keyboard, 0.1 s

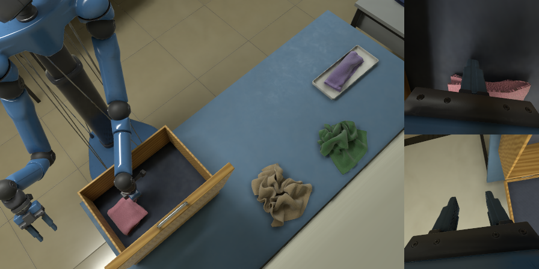R -679 1290 227, 46 70 -55, 77 1 64, 51. L -424 1579 442, 0 100 0, 64 0 -77, 0. Base. Camera 2425, -6 90 43, 100 7 0

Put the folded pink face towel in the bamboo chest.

L> f2
